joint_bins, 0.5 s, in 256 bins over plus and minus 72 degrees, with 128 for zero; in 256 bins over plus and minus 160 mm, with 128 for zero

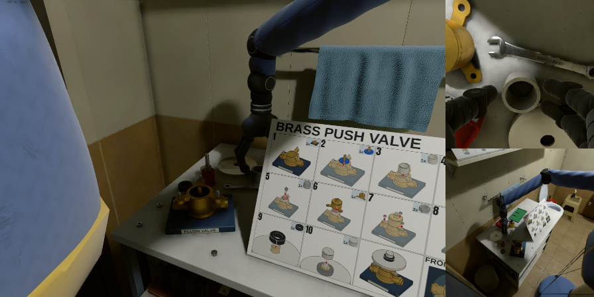R joints 79 20 -107 75 -67 -4 25, 840 -77 845, -1 0 -100, -51 86 1, 57, tips 0 -41 177, 15 39 178, -15 39 178. Torso joints 878. Camera 69 -281 1276, 84 36 -42, 37 -93 -4

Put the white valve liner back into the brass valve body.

128 128 128 128 128 128 128 75 128 134 128 128 122 128 128 122 128 128
